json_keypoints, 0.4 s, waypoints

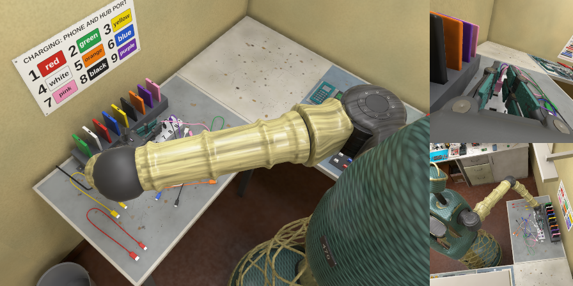R 509 -624 82, -76 -64 -11, -64 77 0, 15. Camera 506 108 1117, -17 -51 -84, -98 20 7
{"arm": {"points": [601.1, -547.4, 94.6, 520.8, -637.3, 81.6, 498.2, -610.3, 81.7]}}

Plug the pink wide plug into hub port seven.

{"arm": {"points": [599.0, -548.7, 87.9, 517.7, -637.4, 74.7, 497.2, -612.8, 74.8]}}
